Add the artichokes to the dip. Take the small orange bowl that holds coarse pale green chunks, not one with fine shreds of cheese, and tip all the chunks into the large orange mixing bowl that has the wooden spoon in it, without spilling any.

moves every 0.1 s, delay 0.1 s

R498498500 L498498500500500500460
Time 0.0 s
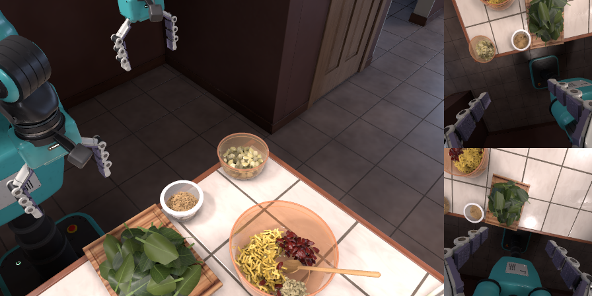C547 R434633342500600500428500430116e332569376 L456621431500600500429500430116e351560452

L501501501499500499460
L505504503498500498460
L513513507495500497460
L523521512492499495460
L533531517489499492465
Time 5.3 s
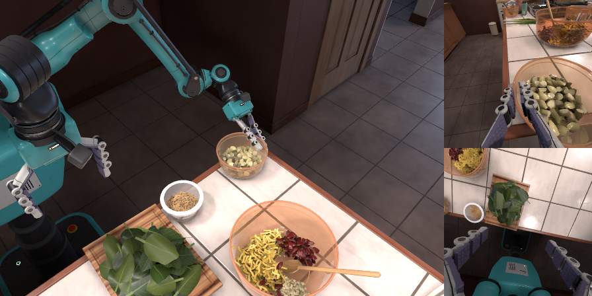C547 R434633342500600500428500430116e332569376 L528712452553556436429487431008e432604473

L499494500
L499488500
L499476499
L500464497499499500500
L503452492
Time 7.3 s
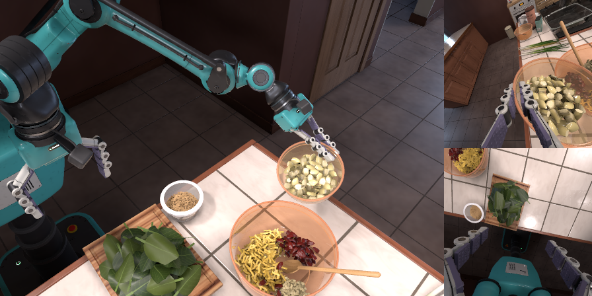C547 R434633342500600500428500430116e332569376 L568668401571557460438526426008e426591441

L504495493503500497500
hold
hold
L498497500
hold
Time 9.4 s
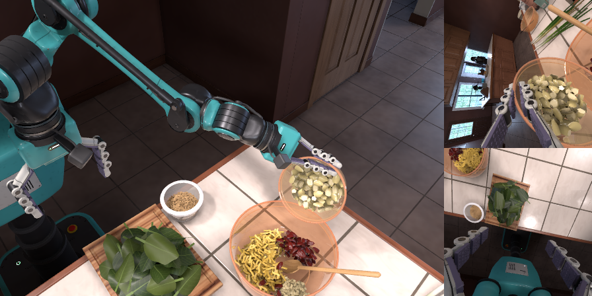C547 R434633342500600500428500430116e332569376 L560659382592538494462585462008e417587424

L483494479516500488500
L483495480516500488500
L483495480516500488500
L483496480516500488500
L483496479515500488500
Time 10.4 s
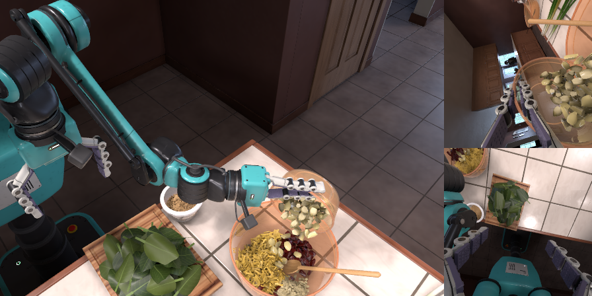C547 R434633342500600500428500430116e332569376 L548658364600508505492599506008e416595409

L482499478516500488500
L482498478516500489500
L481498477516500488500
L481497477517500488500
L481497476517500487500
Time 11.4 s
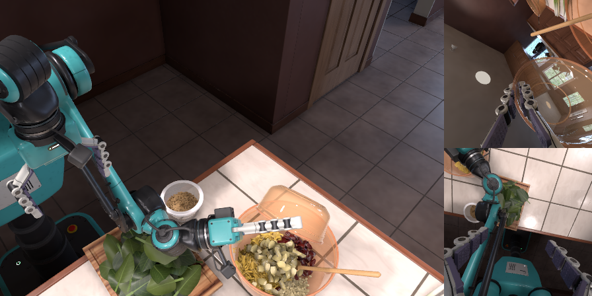C547 R434633342500600500428500430116e332569376 L534658343596472500524580555007e417612395

L494498494505500496500
hold
hold
hold
hold
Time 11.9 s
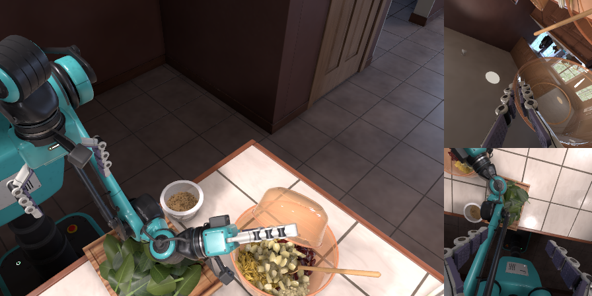C547 R434633342500600500428500430116e332569376 L532659341594467498528575560007e418614394

hold
hold
hold
hold
L499497503498501501500
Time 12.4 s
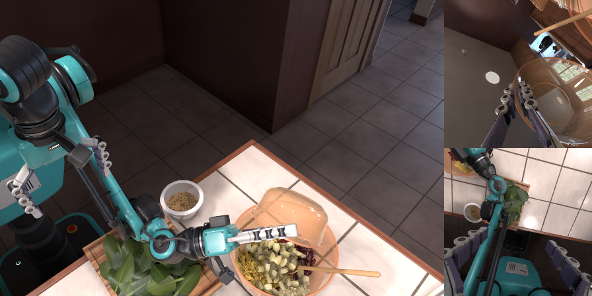C547 R434633342500600500428500430116e332569376 L532659341594467498528575560007e418614394

L500496506496501503500
L501494511491501506500
L501492516487501509500
L502491521483501511500
L502491525482501512500
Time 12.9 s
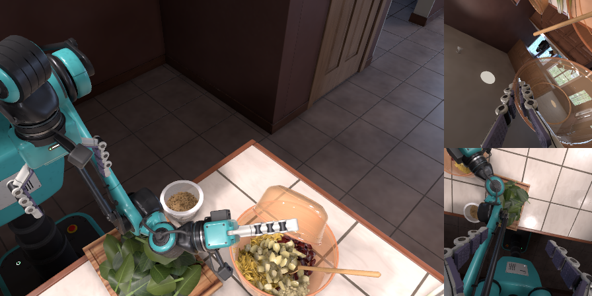C547 R434633342500600500428500430116e332569376 L533657345597474500523584550007e416607397

L503492527481502513500
L503493528481502513500
L504494529481502513500
L503495531482501513500
L503497532482501513500
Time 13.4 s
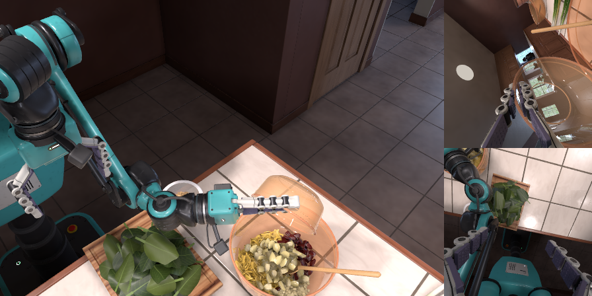C547 R434633342500600500428500430116e332569376 L535655357600493502507597522007e412594406

L502498533482502514500
L502499534482502514500
L502499536482502514500
L502500537482501513500
L502502538482501514500
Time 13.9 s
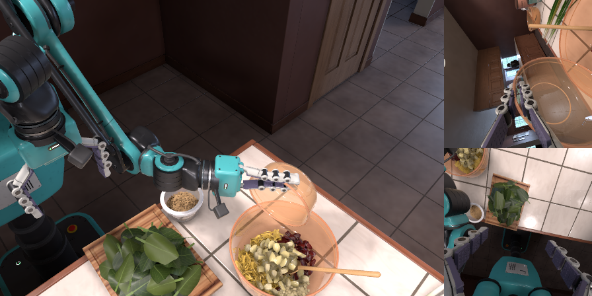C547 R434633342500600500428500430116e332569376 L536655372599513498487599494007e408582418

L502504539482502514500
L502505540482502514500
L501506541482502514500
L500507541482502514500
L500509542482502515500
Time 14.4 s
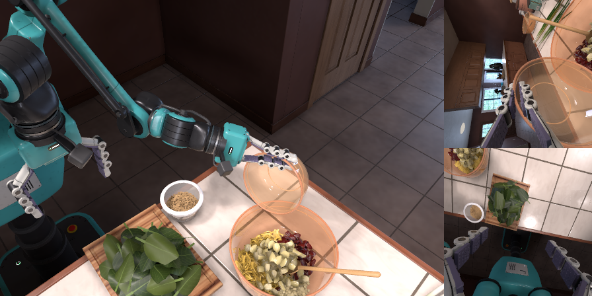C547 R434633342500600500428500430116e332569376 L537659389595531490468589468007e405575430

L500510542482501515500
L499512543482501515500
L498513543482502515500
L497515544483502515500
L497516544483502515500
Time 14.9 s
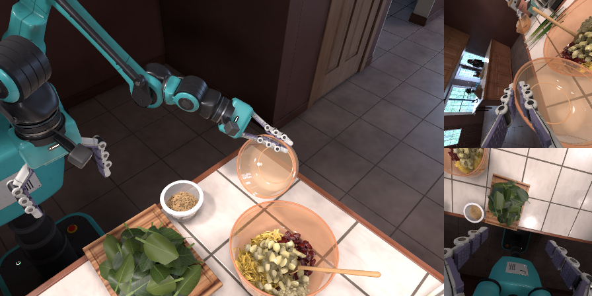C547 R434633342500600500428500430116e332569376 L536665410585547476448565445007e404573441

L496518544483502515500
L496521544482502515500
L495523544482502515500
L494526544482502515500
L493530544483502515500
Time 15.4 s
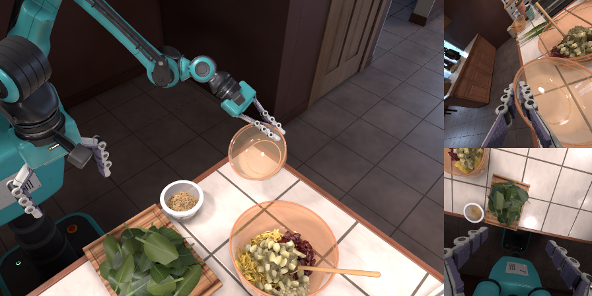C547 R434633342500600500428500430116e332569376 L535674428574554461436539433007e411577453

L493534543483502515500
L493539541484502516500
L493544537484502516500
L493546529486502515500
L494545522487501513500
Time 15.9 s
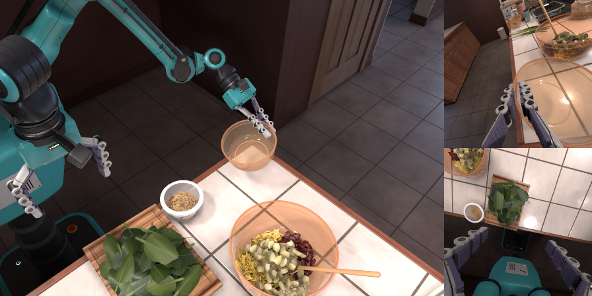C547 R434633342500600500428500430116e332569376 L531692445561556444429506429007e423590466

L495540514490501511500
L496535508493501508500
L497528505496501505500
L498521502
L498513502
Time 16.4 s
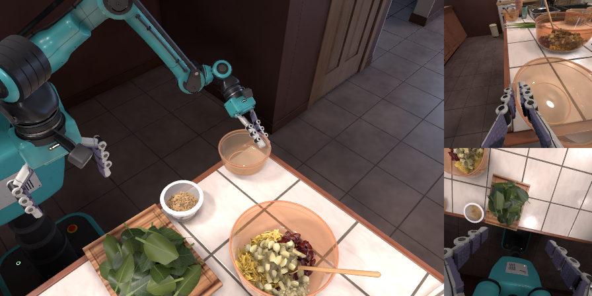C547 R434633342500600500428500430116e332569376 L530709450553555435429488431007e432603472

L498508501
hold
L499500500
hold
hold
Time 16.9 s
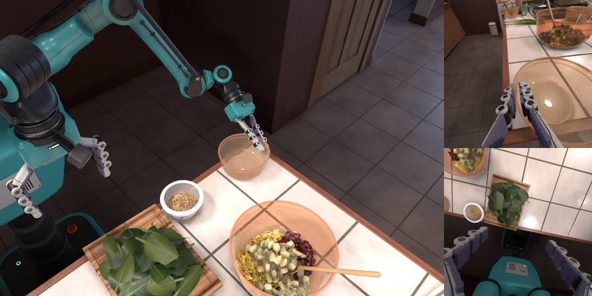C547 R434633342500600500428500430116e332569376 L530712451552556435429487431007e433605473

L499499500500500499539
hold
hold
hold
hold
hold
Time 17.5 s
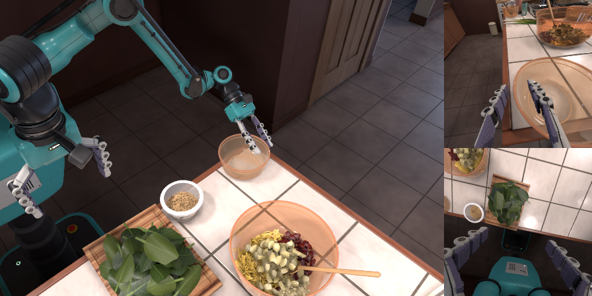C547 R435633342500600500428500430116e332569376 L530712451552556435429487431046e433605473

L498494501
L497490503
L495481507
L492469512
L489457517
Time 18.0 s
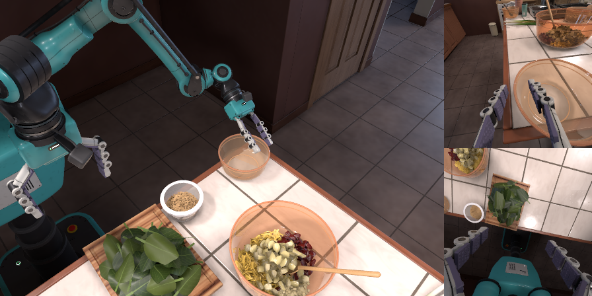C547 R435633342500600500428500430116e332569376 L529707453553556436429487431046e430601473

L486448520
L485445521
L485448519
L488457515
L491469511
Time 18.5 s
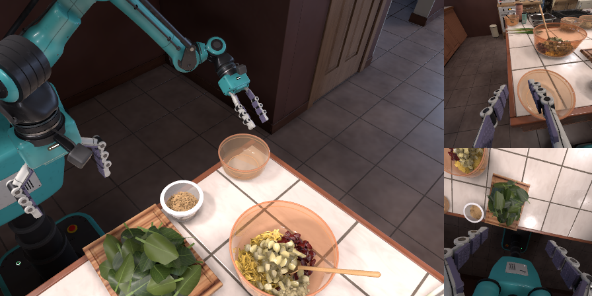C547 R434633342500600500428500430116e332569376 L523688460552556436429487431046e418586474

L495480506
L497490503
hold
hold
hold
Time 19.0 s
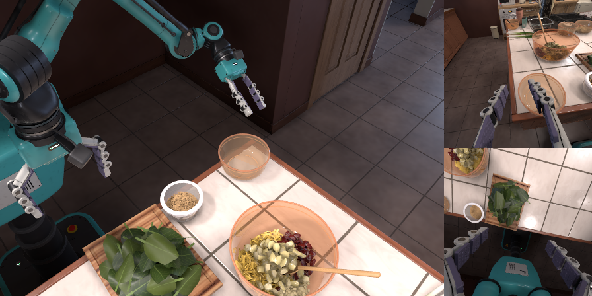C547 R434633342500600500428500430116e332569376 L522682462552556436429487431046e415584473

hold
hold
hold
hold
hold
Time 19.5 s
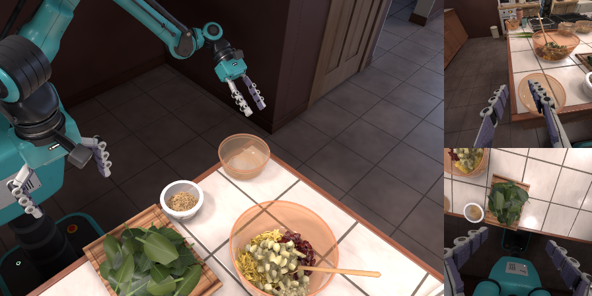C547 R434633342500600500428500430116e332569376 L522682462553555435429487431046e415584474

hold
hold
hold
hold
hold
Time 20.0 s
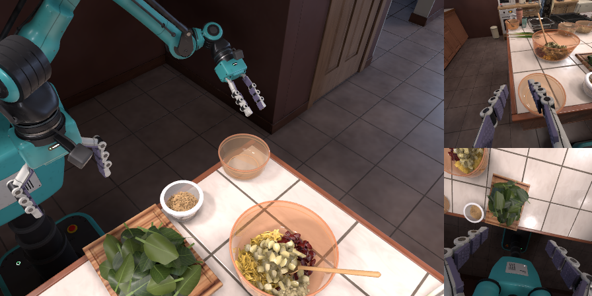C547 R434633342500600500428500430116e332569376 L522682462553555435429487431046e415584474

done
